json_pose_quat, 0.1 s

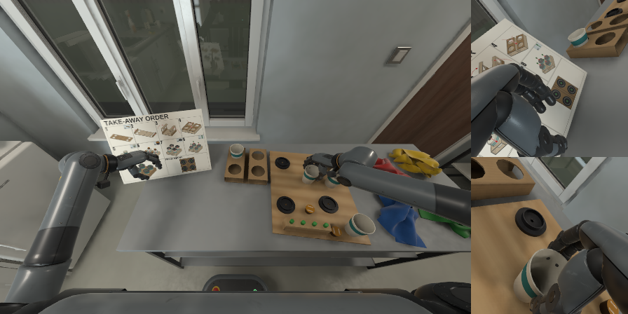R 546 -349 74, -1 0 -100, 94 34 -1, 54, tips 17 12 124, 27 83 125, 6 82 124, -13 41 61. L 508 341 134, 13 -21 -97, -77 60 -23, 44, tips 17 -17 124, 26 -77 124, 6 -77 124, -15 -77 121. Base. Head 0 49. Camera 128 0 654, 66 0 -75, 0 -100 0
{"right": {"position": [0.546, -0.349, 0.074], "rotation": [0.003, -0.574, -0.819, 0.001], "gripper": 0.054, "thumb": [0.017, 0.012, 0.124], "index": [0.027, 0.083, 0.125], "middle": [0.006, 0.082, 0.124], "ring": [-0.013, 0.041, 0.061]}, "left": {"position": [0.508, 0.341, 0.134], "rotation": [0.013, -0.432, 0.893, -0.124], "gripper": 0.044, "thumb": [0.017, -0.017, 0.124], "index": [0.026, -0.077, 0.124], "middle": [0.006, -0.077, 0.124], "ring": [-0.015, -0.077, 0.121]}, "base": [0.000, 0.000, 0.000], "head": [0.001, 0.849]}

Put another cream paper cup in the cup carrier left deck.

{"right": {"position": [0.546, -0.348, 0.076], "gripper": 0.039, "thumb": [0.018, 0.018, 0.124], "index": [0.027, 0.080, 0.125], "middle": [0.006, 0.080, 0.124], "ring": [-0.013, 0.041, 0.059]}, "left": {"position": [0.508, 0.342, 0.134], "index": [0.027, -0.077, 0.124]}, "head": [-0.001, 0.850]}
